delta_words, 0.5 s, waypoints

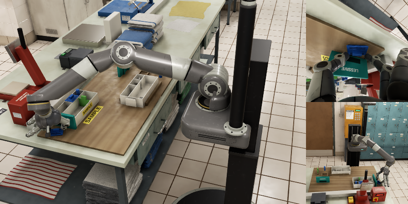R -512 1015 1333, -4 87 50, -100 0 -8, 45, tips 0 -35 176, 30 122 159, 0 33 178, -30 122 159. Base. Camera 1946, -3 56 83, 100 5 0

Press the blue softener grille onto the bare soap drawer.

R down 5 tipaway 0 open 1t500500500i500504496m500500500r500504496 B500500500
